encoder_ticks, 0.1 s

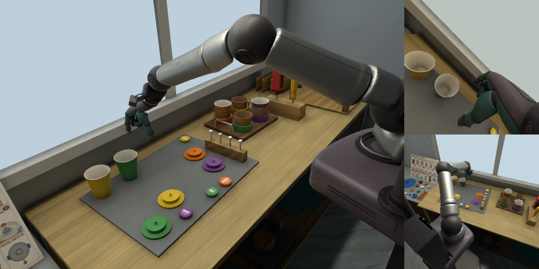R joints -50 65 -37 59 -128 -31 157, 666 395 161, -1 0 -100, 88 47 -1, 61, tips 15 -5 124, 15 98 125, 6 43 74, -10 40 66, -22 39 59. Torso joints 731. Base. Camera -215 655 645, 76 -43 -49, -52 -85 -5
1479,2789,1622,2725,595,1696,3832,61,15,-5,124,15,98,125,6,43,74,-10,40,66,-22,39,59,731,0,0,2048

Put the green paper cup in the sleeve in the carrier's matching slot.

1461,2858,1609,2620,593,1672,3874,61,15,-6,124,15,98,125,6,43,74,-10,40,65,-21,40,59,731,0,0,2048
